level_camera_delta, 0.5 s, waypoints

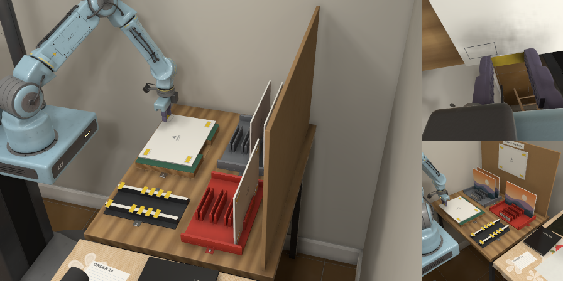R -207 1111 1671, 0 100 0, -31 0 -95, 33. Base. Camera 1181, -2 60 80, 100 4 0

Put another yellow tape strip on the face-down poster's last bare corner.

R508500532500500500496
